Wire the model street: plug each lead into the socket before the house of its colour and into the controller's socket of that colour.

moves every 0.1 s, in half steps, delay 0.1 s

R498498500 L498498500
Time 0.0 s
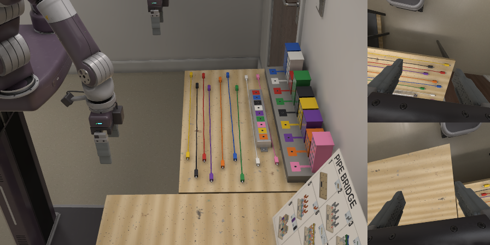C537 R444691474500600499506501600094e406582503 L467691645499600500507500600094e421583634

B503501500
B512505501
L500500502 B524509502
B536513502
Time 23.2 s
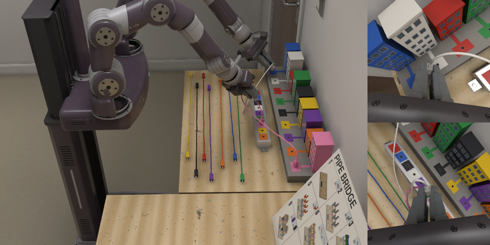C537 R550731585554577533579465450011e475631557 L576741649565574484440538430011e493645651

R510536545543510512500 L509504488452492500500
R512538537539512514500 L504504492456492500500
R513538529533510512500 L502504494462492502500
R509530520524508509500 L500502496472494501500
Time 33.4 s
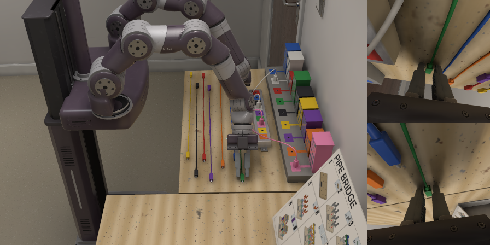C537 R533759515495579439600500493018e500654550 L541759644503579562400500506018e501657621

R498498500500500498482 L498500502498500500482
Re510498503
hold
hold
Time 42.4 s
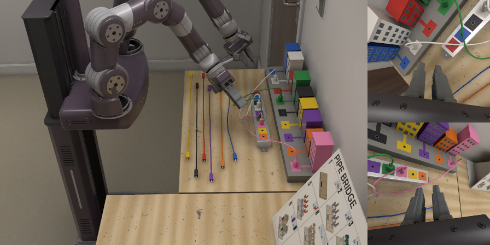C537 R539730568557564449513431428018e471638575 L553732642549587505421547460018e483626641

R487522449470484541500 L460526546541506522500e515512487
R486524453472484543500e512506497 L462524544539506524500e519516487
R486524457474484543500e508510494 L462524540537506526500e527516487
R486524461478484543500 L464522536535506526500
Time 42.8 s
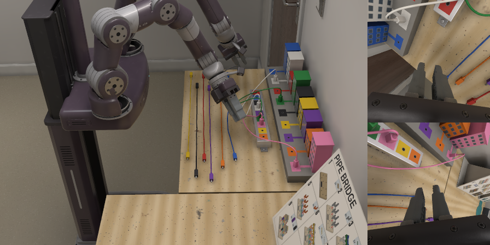C537 R536735556543568440544426448018e476639573 L545737652536589529412543478018e486628638

R486524463480482545500 L468522534533506526500
R488522467482482547500 L472522533531506526500
R487522473484482547500 L476520531529506524500
R487522475486480547500e542512504 L479518527527506523500e514520493
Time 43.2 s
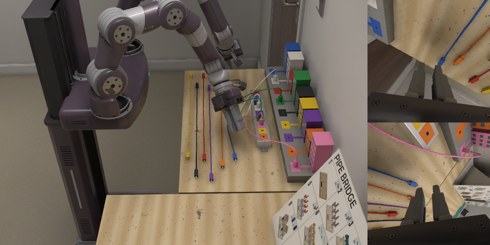C537 R533741548527570434573440466018e482642572 L538742660521585549405529492018e492633635

R489520479488480547500 L483516523525506523500
R489518481490480548500 L487516519523504523500
R491516484492480548500 L489516517521504521500
R493512488494482542500 L491510514517504517500
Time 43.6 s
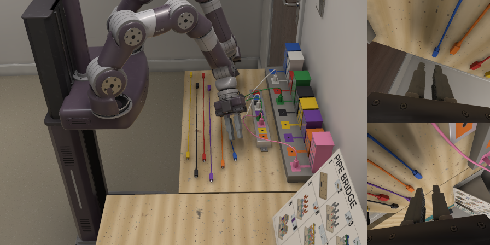C537 R531746544511571430594469483018e490646572 L535746666509577563401512500018e498641633

R492508492496484536500 L493506510513502513500
R494506494497488526500 L496504506510502509500
R496502496497492518500 L498502504506502506500
R498500498
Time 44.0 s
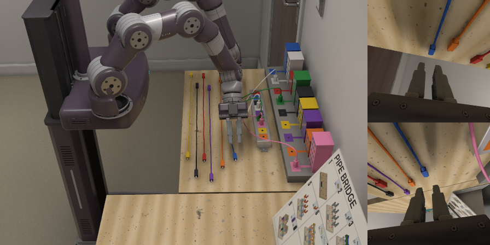C537 R530748542499570428600496495018e494649571 L534748668503570571400501503018e501646632

L498498500
hold
hold
R498512496500496500500 L498512504
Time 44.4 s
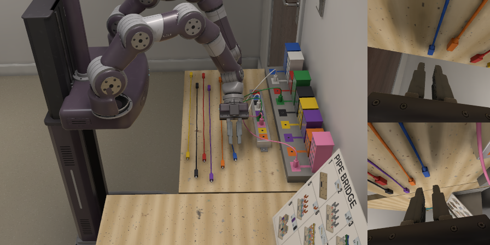C537 R530748542498569428600500497018e495650572 L534749668502570572400500503018e502647631

R498526494500492500500 L498524506
R498532492500490500500 L500532506
R498534494502490500500 L500534506
R496532494 L498530504
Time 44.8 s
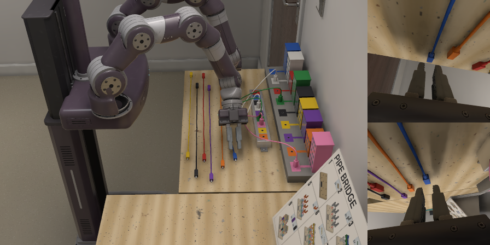C537 R530754540502569428600500502018e496653572 L534754669502570572400500503018e504651632

R498524496 L496522502
R498512498 L498512502
R498504500
L498500500
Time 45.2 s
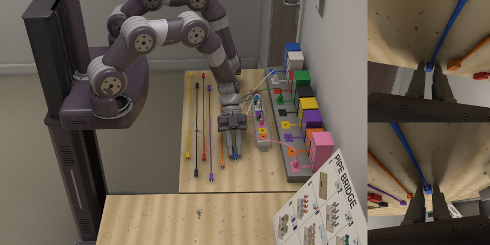C537 R530759540503570428600500504018e497657572 L534759670502570572400500503018e505655632

hold
hold
R500498498500500500482 L498498498500500500482
hold
R498498500
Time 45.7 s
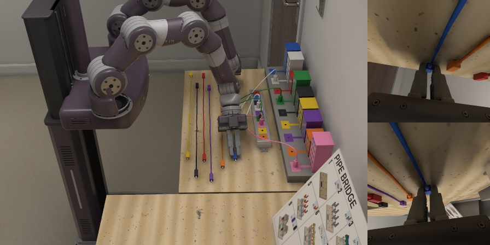C537 R530759540503570428600500504011e497657572 L534759670502570572400500503011e505655632

hold
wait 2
R499482514507498490500 L502482500494498492500
R502464532515498483500 L506466500489496483500
R502452548523498477500 L510458499483494477500
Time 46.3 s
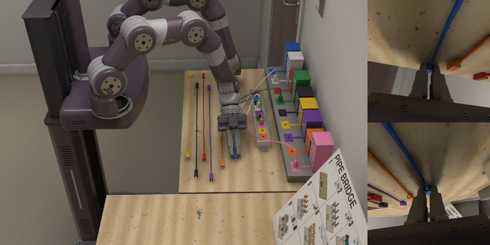C537 R530757541505571430600497505011e496655572 L534758670504571571400502503011e505653633

R507448560529496473500 L518460499479492473500
R510446571536496470500 L528464497475488471500
R516446581540496468500 L534468498472488469500
R518448585542496470500 L538470496470488466500
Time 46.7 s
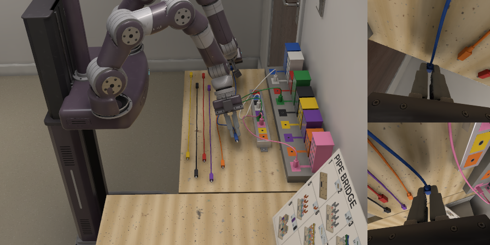C537 R532747554523581446597476505011e486640572 L538750670514579560402521494011e499643637

R518448587541498472500 L540474496470488468500
R521450589543498474500 L544478498468486468500
R525452589545498476500 L548480498466486468500
R527454590549500478500 L552482497463486470500
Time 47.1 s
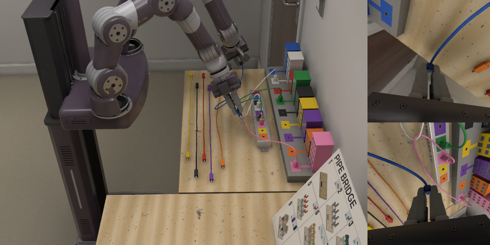C537 R537736573543586473589455496011e475630570 L548744669529586542411541477011e494636644

R529456590549500480500 L554486495461486472500
R534460586549502484500 L554488495459486472500
R534466582551502491500 L554490497459488474500
R534476576550504495500 L552490497457488478500
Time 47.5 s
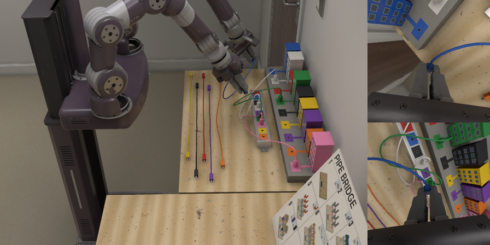C537 R544727592555583502582447477011e470628568 L560742668544588521425548455011e493636650

R535486568548506500500 L550494495453488480500
R533498558548510506500 L548496492451490483500
R532514548546512510500 L544498492451492487500
R526532535545514516500 L537502490450494493500
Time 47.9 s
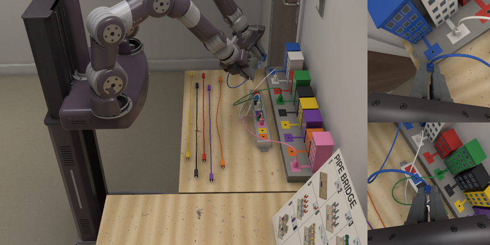C537 R551725607556578528580459456011e474631569 L571740667555583496437539433011e498637659

R519546525545514520500 L531504490450496497500
R511556515539514520500 L519506489456498500500
R506560504531514518500 L511506489462498502500
R500548500523512513500 L505504490474500503500
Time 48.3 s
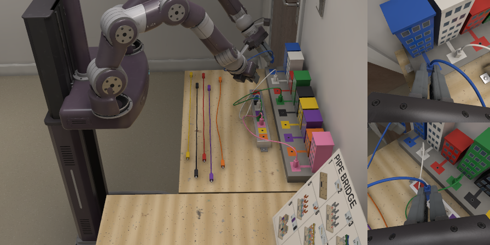C537 R556734614550573547578487438011e484639570 L578741665558576469440513421011e502645668

R498532496516508509500 L500502494484502503500
R496516496e520510503 L498500496492500502500e502512506
R498506498502502502500e514500503 Le500510502
R498500498
